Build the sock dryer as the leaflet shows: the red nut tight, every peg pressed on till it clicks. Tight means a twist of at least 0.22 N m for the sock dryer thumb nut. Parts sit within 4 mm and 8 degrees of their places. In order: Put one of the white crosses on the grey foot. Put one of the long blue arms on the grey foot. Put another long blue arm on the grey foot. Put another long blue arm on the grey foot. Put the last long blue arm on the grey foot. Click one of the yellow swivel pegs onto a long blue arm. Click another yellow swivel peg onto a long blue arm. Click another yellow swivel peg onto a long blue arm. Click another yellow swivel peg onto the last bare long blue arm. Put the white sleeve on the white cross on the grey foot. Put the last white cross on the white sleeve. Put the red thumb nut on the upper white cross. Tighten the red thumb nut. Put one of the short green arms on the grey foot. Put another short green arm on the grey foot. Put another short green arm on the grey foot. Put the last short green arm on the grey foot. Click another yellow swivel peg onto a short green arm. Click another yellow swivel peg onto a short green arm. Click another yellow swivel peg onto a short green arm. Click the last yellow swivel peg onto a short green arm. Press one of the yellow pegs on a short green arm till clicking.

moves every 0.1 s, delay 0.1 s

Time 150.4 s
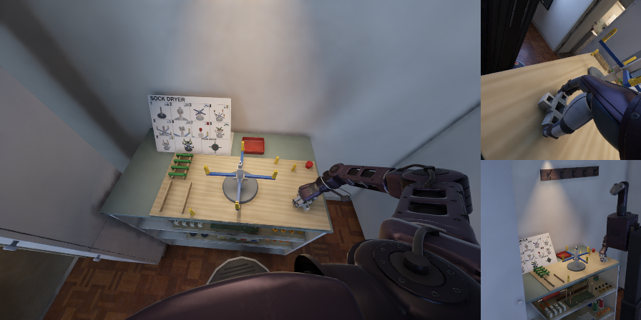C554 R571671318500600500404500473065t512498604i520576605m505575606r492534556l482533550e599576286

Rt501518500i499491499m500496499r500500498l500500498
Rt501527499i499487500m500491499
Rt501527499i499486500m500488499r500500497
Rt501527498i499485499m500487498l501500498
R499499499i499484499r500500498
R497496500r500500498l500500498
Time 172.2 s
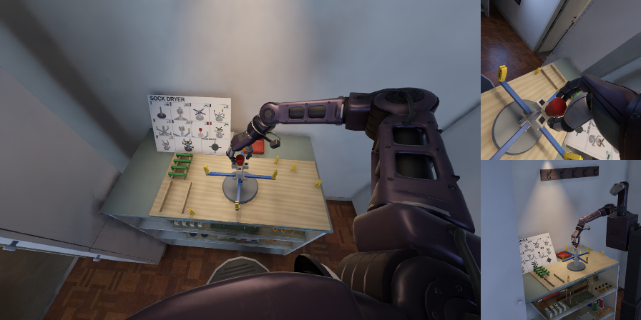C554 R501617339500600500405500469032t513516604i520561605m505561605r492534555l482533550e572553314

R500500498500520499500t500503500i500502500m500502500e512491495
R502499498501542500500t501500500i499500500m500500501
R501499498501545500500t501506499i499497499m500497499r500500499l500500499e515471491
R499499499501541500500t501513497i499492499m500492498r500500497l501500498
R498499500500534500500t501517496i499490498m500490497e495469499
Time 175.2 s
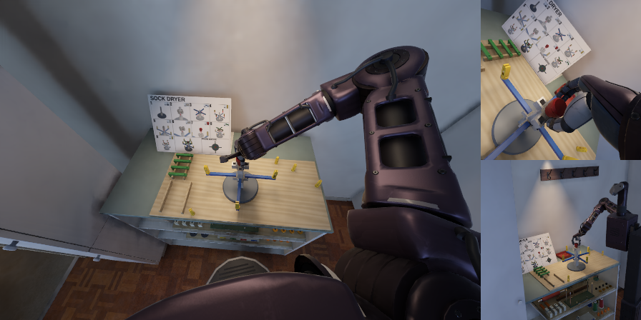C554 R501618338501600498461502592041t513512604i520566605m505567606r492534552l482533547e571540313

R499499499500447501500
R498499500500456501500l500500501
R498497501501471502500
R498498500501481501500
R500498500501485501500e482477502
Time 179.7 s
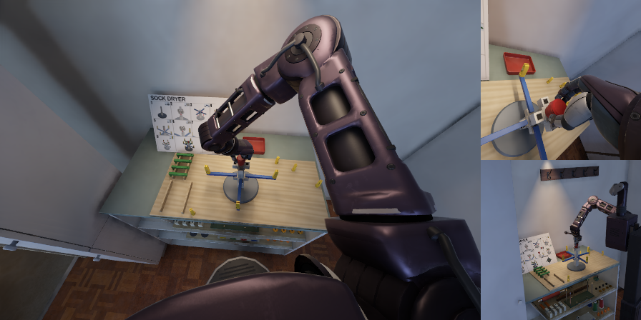C554 R502618339500600500569500572029t515518604i520559605m506559605r491536547l482535543e532526317

R500500498500447500500t498494500i500507500m500507500r500499502l500499502e544503502
R499500498499448500500t498495500i500505500r500499503e559516503
R499500498499448501500t499497500m500503500r500498506l501498505e572530501
R499499499500447501500r500500504l500499502e575536494
R500499500501446501500r500500502l501498503e570537487
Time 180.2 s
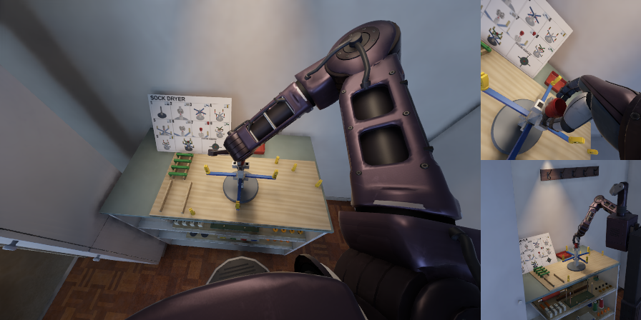C554 R501618338501600498487502599041t513512604i520566605m506566605r492534552l482533547e560535317

R500500500501447501500r500500502l501499502e558530483
R500499499501448501500l501500503e543520483
R499499498500447501500l500500501e524502488
R498499499500454501500r500500502l500500501
R498498501501467502500l500500501
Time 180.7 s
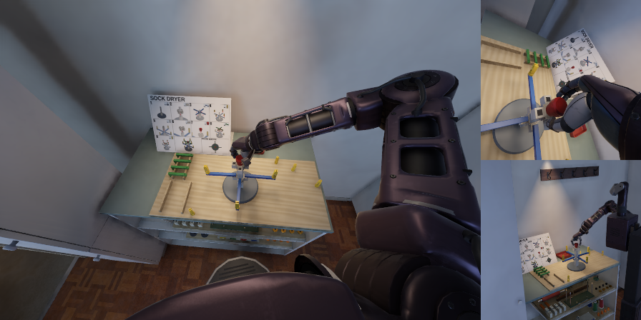C554 R501618338501600499416502554041t513512604i520566605m506566605r492534554l482532549e575539311

R498498501501477501500e485475502
R499498501501481501500e494491501
R499499501500481500500
R499500499500476500500e518537498
R500500498500467500500
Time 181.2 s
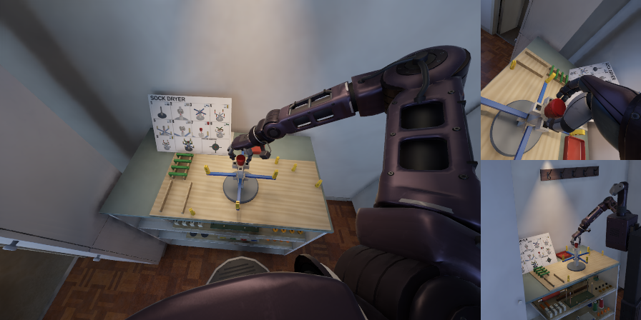C554 R501618339501600500403501523041t513512604i520566605m506566605r492534555l482533550e575540312

R501500498500459500500t499505500i500495500m499495500
R499499499500453501500
R497499499500456501500t500505500i500495500
R498500499500487500500t500504500i500495500m500496500
R499500498500523499500t500504500i500495500m500496500e513491494
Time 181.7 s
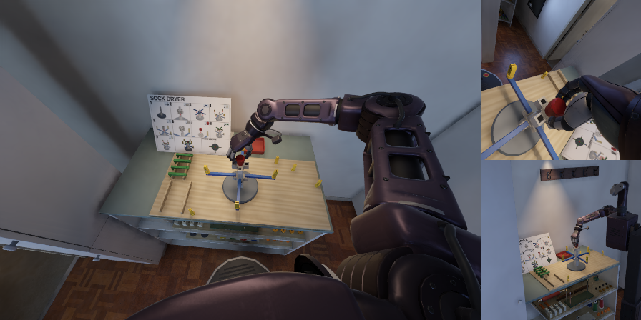C554 R501618338500600500409500459030t513517604i520560605m505560605r492534555l482533550e572554314

R501499498500543500500t500504500
R501499497501545500500t501502500i499498500m500499500e513470492
R500500499501540500500t502509498i499495499m500496499r500500498l500500499
R499499499500533500500t503516496i498490497m500491497l501500498e498471498
R499500498500529501500t503518495i498489497m500490496r500500497e503491497
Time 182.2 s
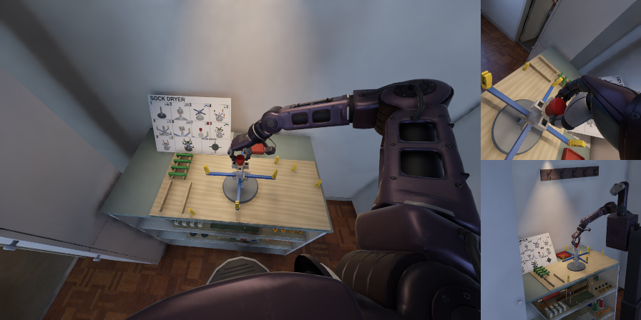C554 R501618339501600500403501526026t512520604i520559606m505558605r492534554l482533549e577541311

R499500497500528500500i499489497l501500498e512516495
R499500497500536500500t503518495m500491497r500500498l500500498e514532495
R499499499500546500500t504519495i499489497r500500498l500500498
R499499499501552500500m500490497r500500498l500500498
R499499499501553500500r500500498e481515511
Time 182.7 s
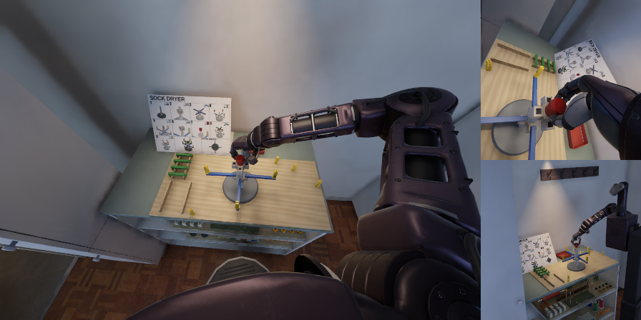C554 R501618338500600499440501580025t512520604i521558605m505558605r492534551l482533546e579552310

R498499498500553500500r500500498l500501498e468500517
R498500498500553500500
R497500498500552499500t504517495m500492497r500501498l500501498
R498500498500552499500e425440516
R499499499500553498500t506516496i498490498l500501499e421437508
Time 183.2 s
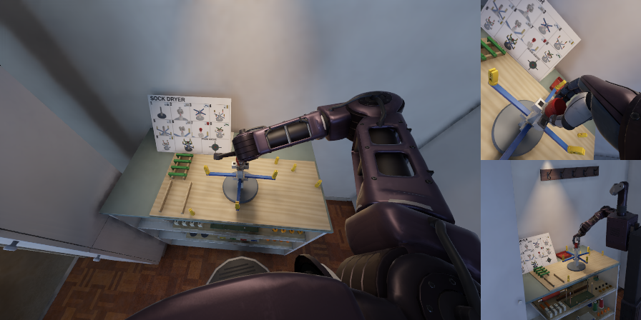C554 R500618338498600499516501599025t511520604i521558605m505557605r492535548l482534544e554542319

R499499499500553498500t505518496r500501499e434462500
R499499500499554499500t506519494i498489497e446479497
R499499500499551499500t504516496i498491498m499493498e452484494
R499499500500521499500t502507499i499496499m500497499e470484493
R499499500500483499500t499500500i500501500m500501500r500499500
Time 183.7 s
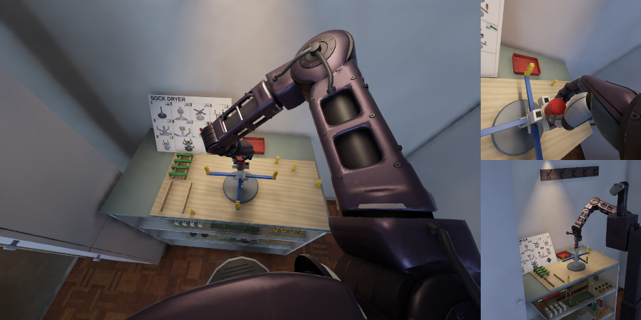C554 R501618339499600500585501553025t512519604i520558605m505557605r492536547l482535543e531529318

R499500499500456499500t500497500i501503500m501503500e518489498
R500500500500448500500t500496500i501505500m501505500e534497501
R499500499500448500500t501493500i500508500m500508500r500500502l500499502e542501501
R499499499499447500500t501495500m500507500r500499505l500498505e558515501
R499499498500448500500t501498500i499503500m500504500l500499504e568527498
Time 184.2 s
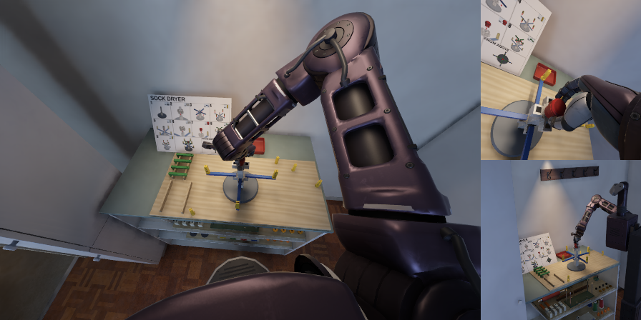C554 R501618338500600499518501598040t512513605i520566606m505566605r492534550l482533545e547528317

R500500498500448500500m500501500e573535492
R500500499501448501500r500500502l500500501e565535486
R500500499500447500500l500500501e556530483
R500499500500448500500r500500502l500500501e541517484
R499501499500448501500r500500502l501500502
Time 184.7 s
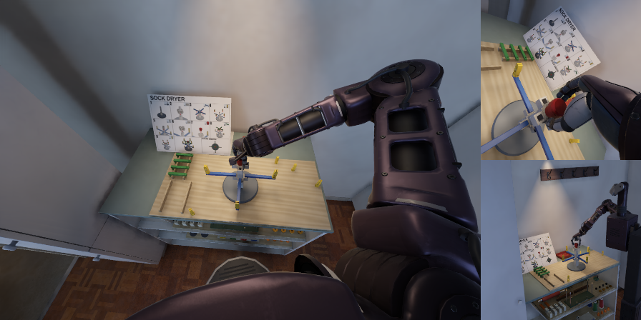C554 R501618338501600499442501581041t513513604i520567606m505567605r492534553l482533548e575542312

R498500500500458502500
R498498501500471501500
R499498500500480500500e481473503
R499499500501484500500e492488501
R499500500501484501500
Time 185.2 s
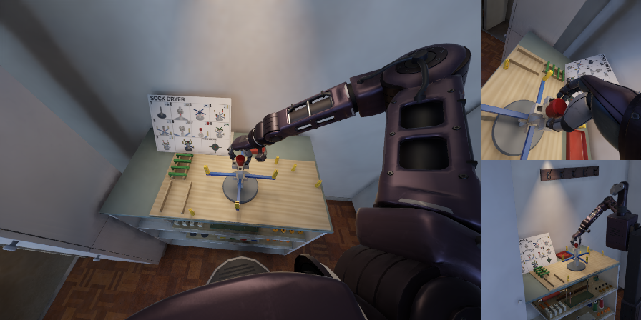C554 R501618338500600499407501536041t513513604i520567606m505567605r492534555l482533550e571532312

R499500500500482500500
R500500499499473500500e522549497
R500499499500463500500
R500500499500456500500t500505500i500495500m500490500
R498500498500451500500
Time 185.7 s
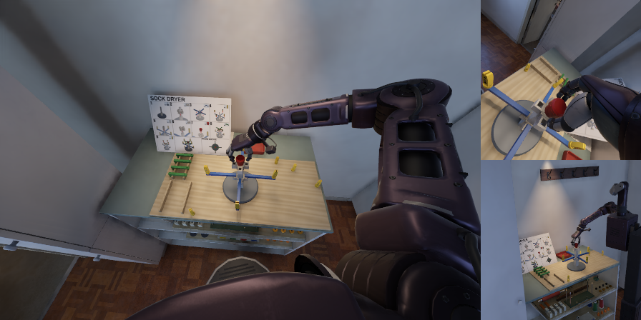C554 R501618339500600500400500491041t513513604i520566606m505566605r492534555l482533550e575551312

R498499498500459501500t500505500i500494500m500495500
R499499498500477501500t500504500i500494500m500501500
Rt500499500i500497500m500500499
Rt500506499i500497499m500496499
Rt500510498i500495499m500493499r500500497l500500498
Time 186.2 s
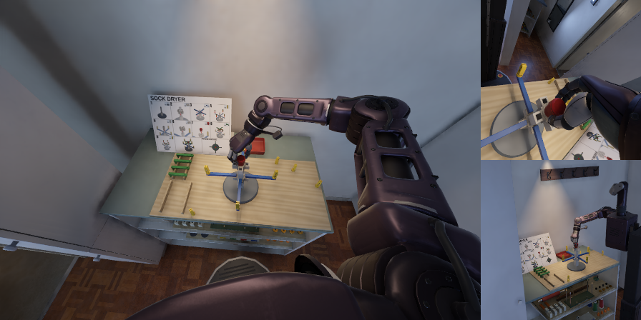C554 R501618338499600499414499449030t513517605i520560606m505560605r492534555l482533550e570555315

R499500499500503499500t500508498i500497499m500495499
R499500500500519499500t500508498i499496499m500494498e512491495
R499500499501537499500t501510498i499495499m500494498r500500498l500500498
R500500499501546500500t501512498m499494498r500500498
R500500500501545500500t501513497i499494499m499493498r500500498l501500498e513471492
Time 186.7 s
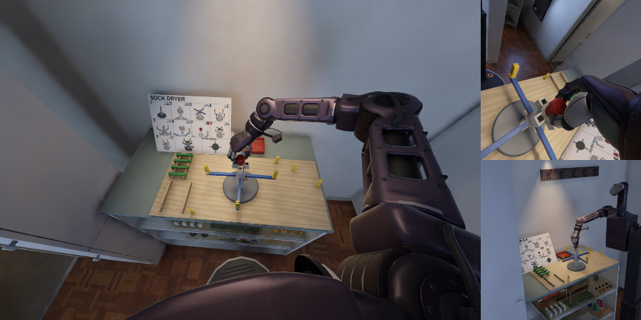C554 R501617338501600500402501479026t513519604i520558605m506559605r492534552l482533547e576550312

R499500500500540500500t501515496i499493498m499491497r499500498l501501498
R499500500500534500500t501516496i499491498m500490497r499500498e496470499
R499500499500529501500i499492498r500500498l500500498e503490497
R499500499500527501500t500515496m500491497r500501498l500500498e512513495
R500501499499534500500t500510497i499496499m500493498e514531495
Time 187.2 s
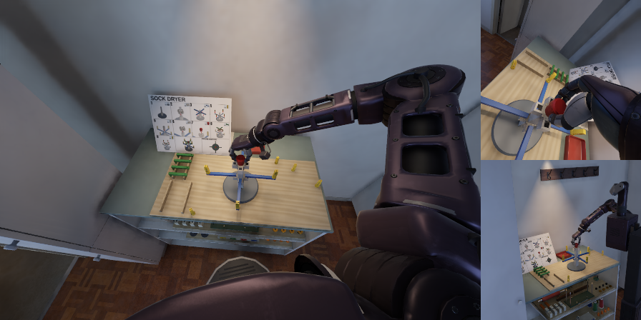C554 R501618338500600500410500543025t512520604i520558605m505558605r492534548l482534544e578542310

R500500500500544499500t501512497i499495499l500501499
R500500500501552500500t502514496i499494498m500491497r500501499
R499500500501554500500t502516496i499492498m499490497e481517511
R499500500500553500500r500501499l500501500e468501517
R499500499500552500500t501516496r499501500
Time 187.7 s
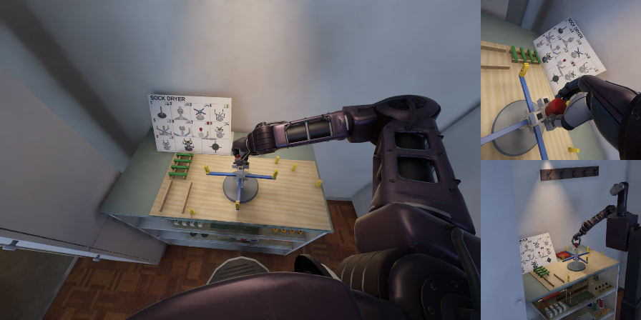C554 R501617339500600499462500592025t513520604i520558605m505558605r492535547l482535543e573552314

R499501499500552500500
R499501499500552499500e428445516
R500500499500553498500e421438509
R500500499500553498500e430456500
R501500499499553499500e440472495
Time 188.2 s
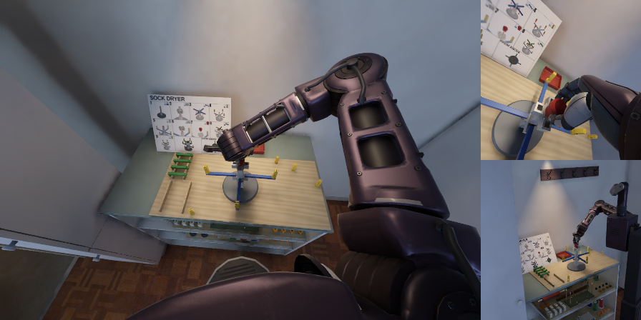C554 R501618339500600500556500583025t513520604i520558605m505558605r491536547l482535543e542534319

R501500499500551500500t501515496i499494498m500492497e449480492
R500500499500524500500t500507499i499497500m500496499e469486493
R500500499500485500500t499500500i500501500m500501500
R501500498500457500500t500498500i500503500m500503500e521492500
R501500498500448500500t500496500i500505500m500505500
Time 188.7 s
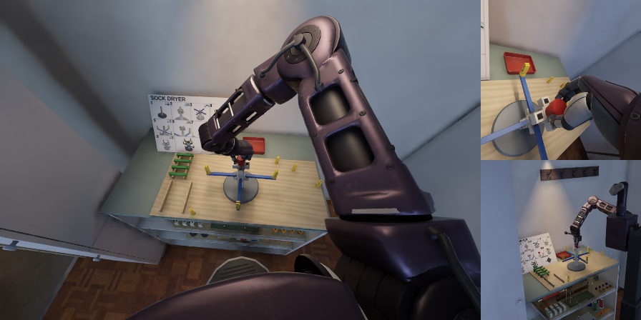C554 R502618339500600500574500567028t513518604i520559605m505559605r491536547l482535543e533526317

R500500499500447500500t499494500i500507500m500507500r500499502l500500501e545504502
R499500499500447500500t499495500i500505500r500499503l500498504e562519503
R498500498500447501500r501497504l500499503e573531500
R499499499500448501500t500499500m501501500r500499505l501498504e573535493
R499499499500447501500l501499503e569536486
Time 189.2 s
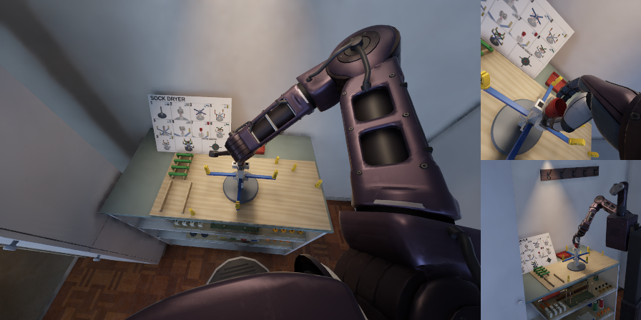C554 R501619338500600499494501600041t513512604i520566605m505566605r492533551l481534546e560535317

R500499499501447501500r500501503e559532482
R500499500501447501500r500500502e542518483
R499499499500447501500l500500501e521498489
R498498500500457501500l500500501
R498498501501470502500
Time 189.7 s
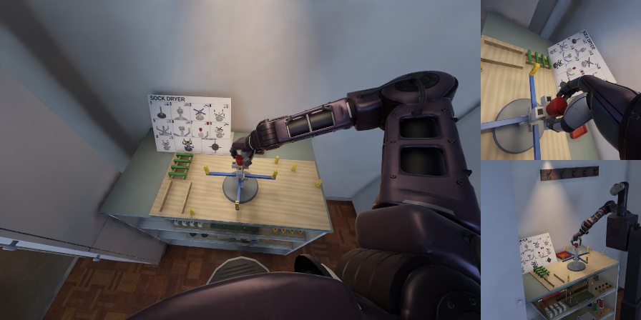C554 R501618338501600499415502553041t513512604i520566605m506566605r492533555l482533550e575539311

R499499501501478501500e483474503
R499499501501481501500e490487502
R499498501501482500500
R499500499500479500500e518536498
R500500498500470500500
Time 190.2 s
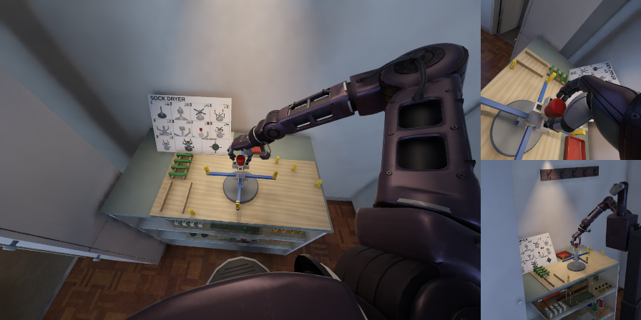C554 R501618339500600500403500524041t513512604i520566605m506566605r491534555l482533550e575539312

R501500499500461500500t500504500i500497500m500497500
R499499499500453500500t500505500i500495500m500490500
R497499498500452501500t500505500m500495500
R497499498500480501500t500504500i500496500m500495500
R499500498500518500500t500504500i500496500m500502500
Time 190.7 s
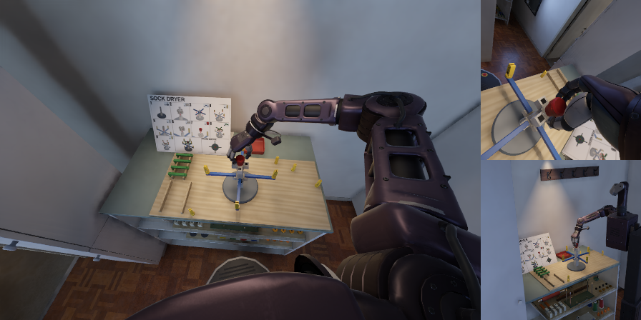C554 R501618338499600500410499457031t513517604i520561605m505560605r491534555l482533550e572554314

R502500498500541499500t500499500i500496500
R502499497500544500500t500504499i500499500m500498499e514472492
R499499499501541500500t501511497i499496499m500493498r500501498l500500498
R498499500501535500500t502518495i498492498m499489497r500500497l501500498e495465499
R498500499500530500500t501516496e502485497
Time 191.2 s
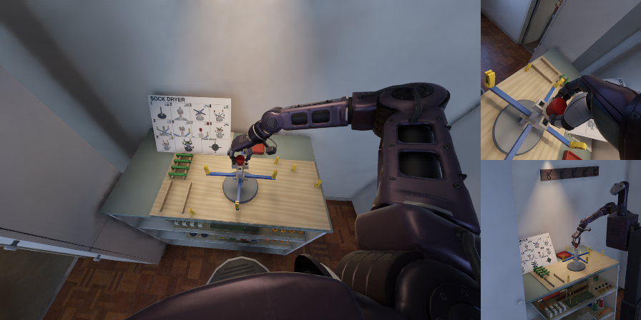C554 R501619339501600500403501523026t513521604i520559605m506560605r492534553l482533548e576542312

R499500499499528501500t501518495i499492498m499490497r500500498l501501498e511510495
R499500499499533500500r500500498e514531495
R500500500500542500500r500500498l500500498
R500499501501550500500i499492498m500490497r500500498l500500498
R499499501501552500500e484518509
